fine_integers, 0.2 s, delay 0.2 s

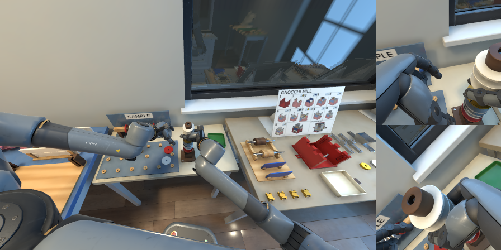R 529 84 210, 27 87 -41, 82 -43 -37, 8, tips 13 21 123, 23 44 121, 6 46 64, -14 42 57. L 507 152 208, 13 -48 -87, -93 -37 6, 49, tips 17 -1 123, 28 -91 125, 6 -44 75, -13 -40 67. Head 8 47. Camera 129 12 715, 67 10 -73, 15 -99 0
52944,8368,21046,-19300,-8737,-9156,766,1339,2076,12252,2325,4386,12114,560,4598,6370,-1352,4248,5663,50682,15174,20848,22838,-15210,5552,4937,1664,-147,12341,2758,-9084,12496,560,-4386,7477,-1311,-4029,6652,1481,8223

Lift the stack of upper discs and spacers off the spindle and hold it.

52935,8345,21027,-19322,-8758,-9173,1618,1440,1469,12262,2436,5521,12247,560,4554,6588,-1352,4148,5863,50172,17110,20816,22838,-15199,5549,4970,1668,-116,12338,2710,-9107,12493,560,-4387,7488,-1313,-4028,6662,1474,8225
